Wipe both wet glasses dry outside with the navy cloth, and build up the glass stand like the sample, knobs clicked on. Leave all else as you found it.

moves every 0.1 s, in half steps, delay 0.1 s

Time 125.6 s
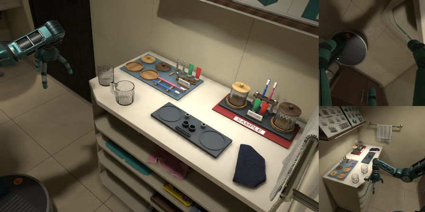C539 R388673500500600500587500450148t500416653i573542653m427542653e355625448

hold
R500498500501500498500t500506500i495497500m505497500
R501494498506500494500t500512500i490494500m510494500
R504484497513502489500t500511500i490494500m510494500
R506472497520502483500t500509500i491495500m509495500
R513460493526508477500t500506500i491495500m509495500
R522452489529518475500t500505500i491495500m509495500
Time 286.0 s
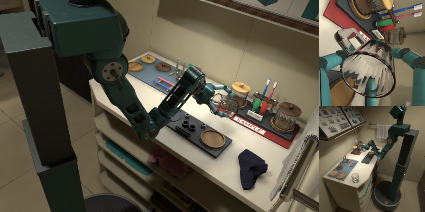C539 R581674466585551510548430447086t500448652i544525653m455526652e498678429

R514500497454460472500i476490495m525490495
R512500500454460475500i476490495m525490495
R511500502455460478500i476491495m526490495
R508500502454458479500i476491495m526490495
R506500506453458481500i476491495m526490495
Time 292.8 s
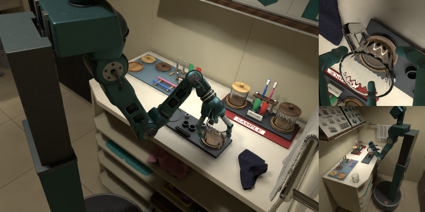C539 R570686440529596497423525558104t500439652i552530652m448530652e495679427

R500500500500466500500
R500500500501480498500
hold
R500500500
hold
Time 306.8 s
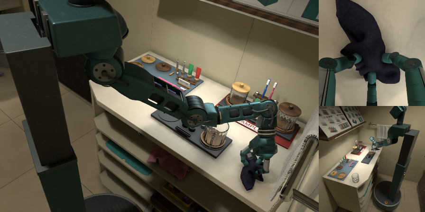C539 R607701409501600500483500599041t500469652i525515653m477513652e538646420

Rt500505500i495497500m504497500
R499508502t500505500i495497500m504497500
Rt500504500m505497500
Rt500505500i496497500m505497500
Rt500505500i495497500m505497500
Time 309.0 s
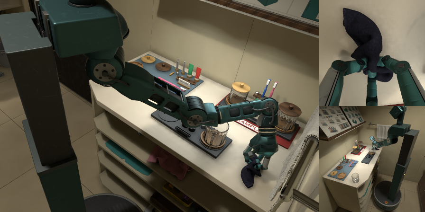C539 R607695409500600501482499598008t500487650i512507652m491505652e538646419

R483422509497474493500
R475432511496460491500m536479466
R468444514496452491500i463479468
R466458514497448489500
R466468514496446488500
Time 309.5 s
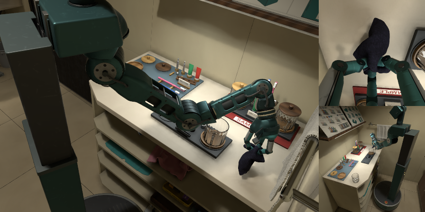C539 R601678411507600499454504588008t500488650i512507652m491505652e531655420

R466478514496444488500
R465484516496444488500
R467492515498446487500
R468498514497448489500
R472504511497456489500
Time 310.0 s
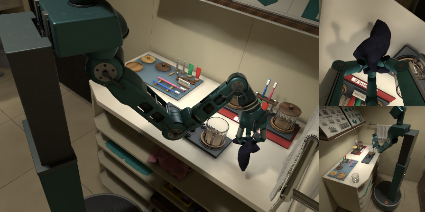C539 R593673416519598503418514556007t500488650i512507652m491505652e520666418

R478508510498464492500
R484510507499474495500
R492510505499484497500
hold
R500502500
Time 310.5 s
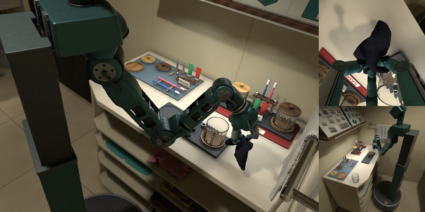C539 R589675418523597506408520534007t500488650i512507652m491505652e514671416

R500500500500498500500
hold
hold
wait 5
R507500504502498497500
R513502513505498496500
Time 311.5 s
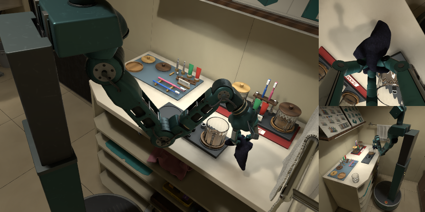C539 R589675418523597506408520533007t500488650i512507652m491505652e514671416

R511508528509500496500
R505510543513506494500
R488510544515514495500
R475504534515520498500
R471500525514522499500
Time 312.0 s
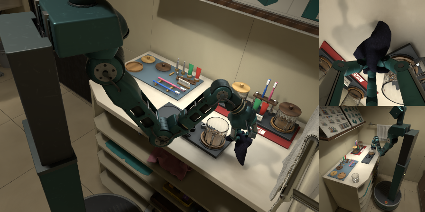C539 R589677426528595514411520542007t500488650i512507652m491505652e510673419

R472500516512522500500
R476502504512524500500
R480502495512528503500
R482500487514530504500
R483500485514530504500
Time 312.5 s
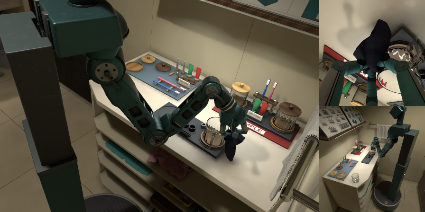C539 R583677428531593518423514563007t500488650i512507652m491505652e507674420

R483500485514532504500
R482500487514532504500
R481500489514532504500
R480502490514530504500
R484504492510524503500
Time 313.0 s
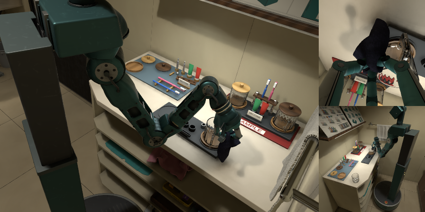C539 R578677425535591521444502583007t500489650i511507652m491505652e506675419

R491506495
R505506503497494501500
R516504508491478499500
R522502511488470497500
R522500511486468496500
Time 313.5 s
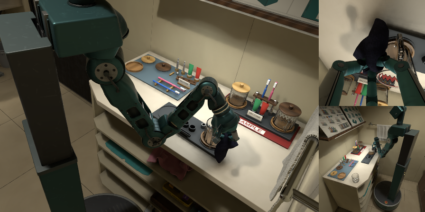C539 R579679425533592521442503581007t500489650i511507652m491505652e506675419

R518500513486468496500
R517498515486468496500
R517498518484468495500
R519498516486468496500
R520500502489476498500
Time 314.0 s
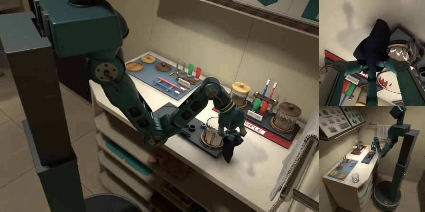C539 R584679428530594518421514560007t500489650i512507652m491505652e507674420

R523500486491484499500
R525498471491488499500
R524496461490486501500
R516488458485482502500
R507484462482480503500
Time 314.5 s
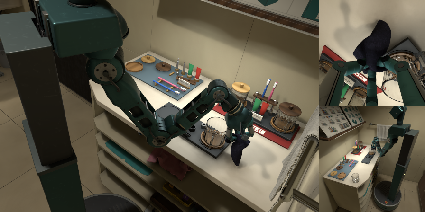C539 R590678422527595514413518546007t500489650i512507652m491505652e512672417

R497484475484484504500
R492486486489488503500
R492492493495492501500
hold
hold
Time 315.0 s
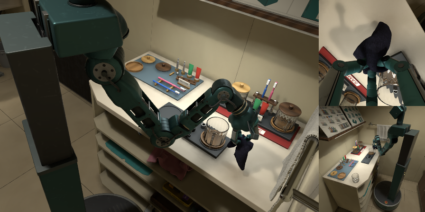C539 R589675417524597507408520534007t500489650i512507652m491505652e514671416

hold
hold
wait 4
R505498499498508503500
R510500495500520504500
R520500491502536508500
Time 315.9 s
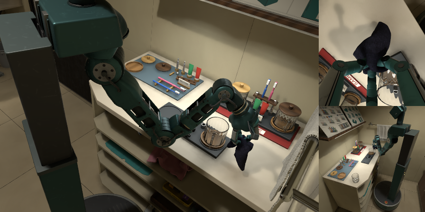C539 R590675417523597505410519540007t500489650i512507652m491505652e515670417

R524502487503546511500
R530502485502554513500
R529504483502558515500
R531504484503560514500
R531506484502560513500
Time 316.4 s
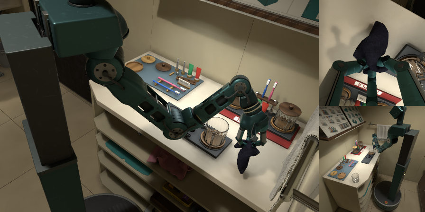C539 R596676412512599500438508578006t500489650i512507652m491505652e527660420

R529512483502558513500
R529516483503556514500
R525530485503550511500
R521544489501542510500
R511562493501524505500
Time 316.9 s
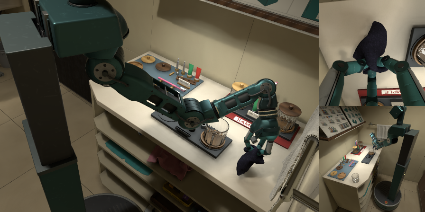C539 R603683409501600499479501598006t500489650i511507652m491505652e537648420

R505570496
R498568499500502500500
R497554501
R499538502
R500526500
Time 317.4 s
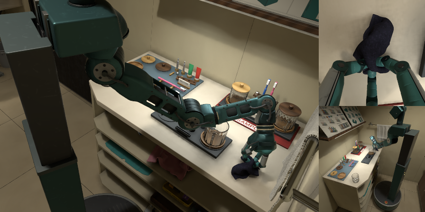C539 R603698408500600499483501598006t500489650i511507652m491505652e536650419

hold
R500504500
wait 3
R500498500t500520486i468481473m532481471
Rt500497498i491495492m508495491
R500496500t500465504i525515502m473516502
Rt500452503i540523501m458525501
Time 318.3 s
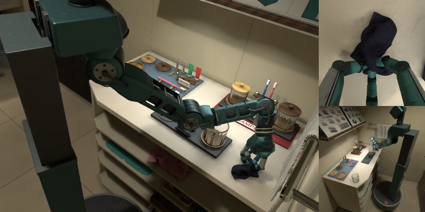C539 R603699408500600499483501598009t500487649i512507651m490506651e535650419

R500496500t500453501i545526500m453527499
Rt500477499i526515499m473516498
R500496500t500494499i509505498m490506498
Rm500500501
R500496500i499499500m501499500
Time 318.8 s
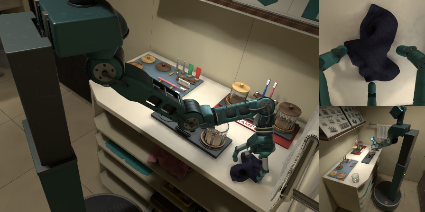C539 R604698408500600499483501599107t500438652i553531652m446531652e536650419

Rm501499500
R500498500
R500498500
R500496500
hold
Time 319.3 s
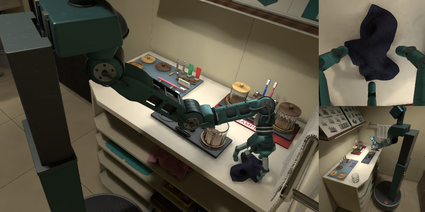C539 R604697408500600499483501599104t500439652i552530652m448530652e536650419

R499498502
R499498502
R500496500
hold
R500494500
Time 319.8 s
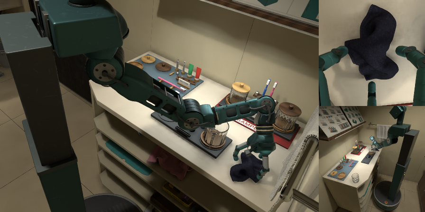C539 R604697408500600499483501599104t500439652i552530652m448530652e536650419

R500490500
R500480500
R500470500
R500458500
R500450500
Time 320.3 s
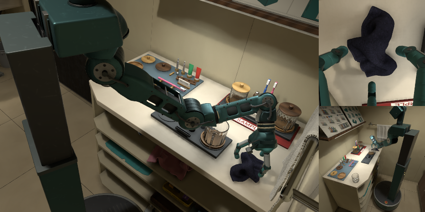C539 R604692408500600499483501599104t500439652i552530652m448530652e537648419

R500446500
R500448500
R499462502
R499476502
R500488500
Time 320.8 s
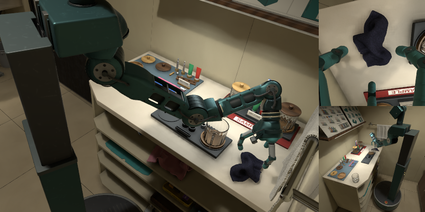C539 R603680408500600499483501599104t500439652i552530652m448530652e539645420

hold
hold
hold
R500496500t500505500i495497500m505497500
R502488501t500511500i490494500m510494500
R508468502500498500500t500511500i489494500m511494500
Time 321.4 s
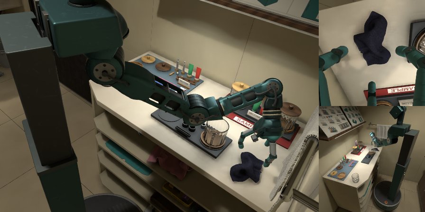C539 R604678408500600499483501599099t500442652i550529652m450529652e540644420

R515450507501494498500t500508500i489494500m511494500
R531430511503480495500t500506500i490494500m510494500
R545422515504466493500t500509500i490494500m510494500
R551434516505452491500t500511500i490494500m510494500
R552460518504446489500t500512500i490494500m510494500
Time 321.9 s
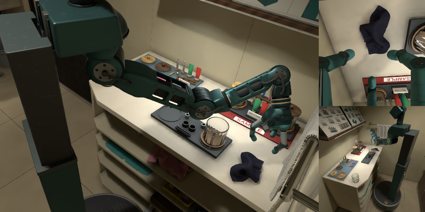C539 R611663411503600502466499594066t500456652i535520652m465520652e545634420

R546488516504448486500t500512500i490494500m510494500
R540506515504454486500t500512500i490494500m510494500
R527518509503466490500t500512500i496498500m504498500
R517518506501480494500t500505500i496497500m504498500
R506514501t500504500i497498500m503498500
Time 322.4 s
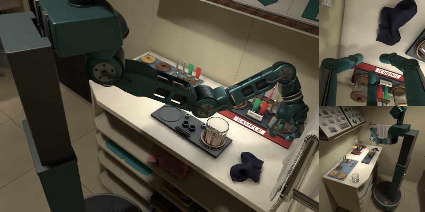C539 R621662414510599507432502573034t500475652i522513652m478513652e545635418

R502510501t500506497i489494496m511494496
Rt500502500i498499500m501499500
Rt500507498i491495496m509495496
Rt500514494i483490490m516490490
Rt500498501i503502501m497502501
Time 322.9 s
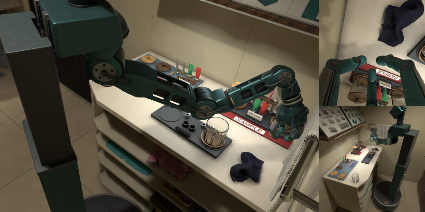C539 R622664415511599508431502572018t500481651i514508650m486508650e544636418

Rm492505504
Ri512507506 B494500503
B483500508
B469500514
B458499519
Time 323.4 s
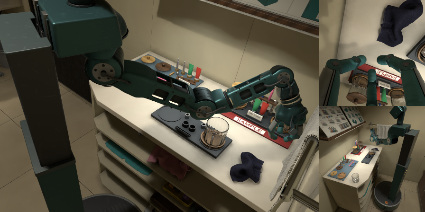C539 R619664415511599508430502571027t500478652i519511652m481511652e539636417

B448499524
R494496498 B441499527
B436498529
R500500500 B433498531
B432498530
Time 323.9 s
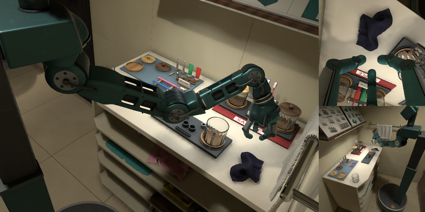C539 R592664415510599509424502564027t500478652i519511652m481511652e511636409

B434498528
B440498528
B446499524
B456499519
B467499515
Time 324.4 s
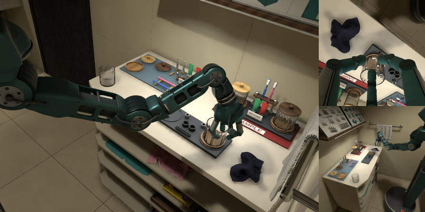C539 R563663410510599510418503557027t500478652i519511652m481511652e485636398

R504504501 B479500510
B491500504
B504500507
B517500520
R504504507 B530501535
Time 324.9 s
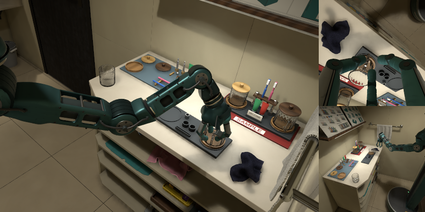C539 R557663411509599510416502554027t500478652i519511652m481511652e481636399

B541502550
R502502511 B550502560
R499502508 B557503567
R498500504500498500500 B562504574
B565505579
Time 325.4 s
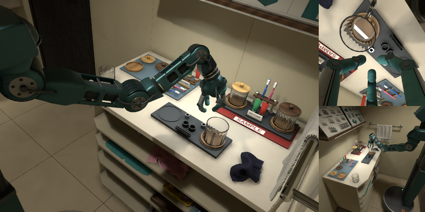C539 R559663462507599512407502536027t500478652i519511652m481511652e487636438

B566505578
B564505574
B560504569
B553503561
B544503551
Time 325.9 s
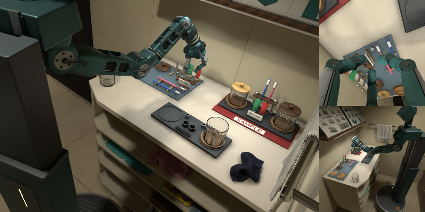C539 R547664524503599513401502511027t500478652i519511652m481511652e485636477

B533502540
R500496494 B522501525
R502496491 B510501510
R504496491
hold
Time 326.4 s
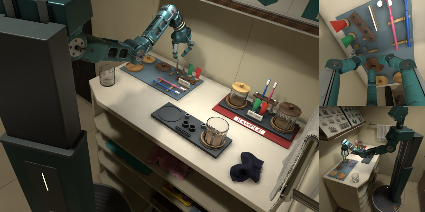C539 R536664554502599513400502498027t500478652i519511652m481511652e480636499

hold
hold
hold
hold
R500500498500502500500
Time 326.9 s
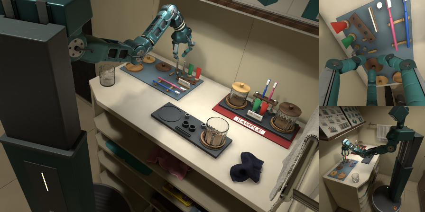C539 R536664554502599514400502498027t500478652i519511652m481511652e480636499

hold
hold
hold
R503502503 B500500500
R506504509500496500500
